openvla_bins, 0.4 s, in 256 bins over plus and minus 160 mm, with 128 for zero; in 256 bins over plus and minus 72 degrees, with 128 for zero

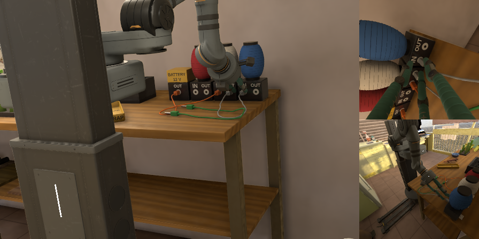R 217 -120 1551, 42 28 86, 71 50 -50, 33. Base. Camera 1127, -10 -96 -24

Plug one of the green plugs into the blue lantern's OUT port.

101 125 113 124 104 122 65 128 128 128
